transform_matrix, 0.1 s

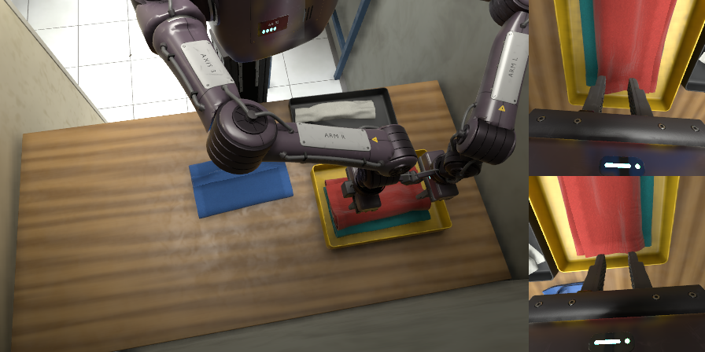R 483 51 135, 0 -1 -100, 96 -27 1, 30. L 531 225 135, 0 0 -100, -96 27 0, 30. Base. Camera 601 -281 1012, -28 17 -94, 42 91 3
right matrix: 0.274 0.962 0.004 0.483 0.962 -0.274 -0.007 0.051 -0.005 0.006 -1.000 0.135; gripper: 0.030
left matrix: -0.266 -0.964 0.003 0.531 -0.964 0.266 -0.004 0.225 0.003 -0.004 -1.000 0.135; gripper: 0.030
base: 0.000 0.000 0.000

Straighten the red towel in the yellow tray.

right matrix: 0.275 0.961 0.005 0.483 0.961 -0.275 -0.005 0.050 -0.003 0.006 -1.000 0.136
left matrix: -0.268 -0.963 0.003 0.531 -0.963 0.268 -0.002 0.223 0.001 -0.004 -1.000 0.135
base: 0.009 0.018 0.016
